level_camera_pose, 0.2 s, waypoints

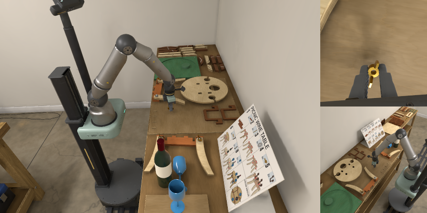R 2 887 1095, 0 100 0, 21 0 -98, 16. Base. Camera 929, -5 62 78, 100 8 0
R500722524500600500521500402016 B500500500

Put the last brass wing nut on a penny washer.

R498717528499600500523500403000
